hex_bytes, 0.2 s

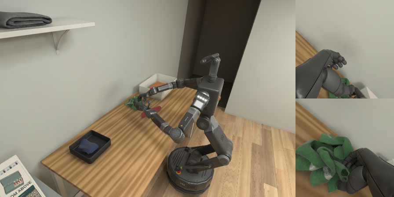R -19 1013 1658, -15 98 9, -86 -17 48, 45, tips 15 17 124, 21 77 126, 4 77 125, -13 78 122, -27 80 109. L -29 826 1385, 2 0 100, 100 0 -2, 60, tips 15 -9 124, 21 -84 125, 4 -84 125, -13 -85 122, -28 -87 109. Base. Camera 1052, 2 50 86, 100 -5 0

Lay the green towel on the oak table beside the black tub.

7FD80180980080080087F800800800800800800800800800800800800800800800800800800800800800615800800800800800800800800800800800800800800800800800800
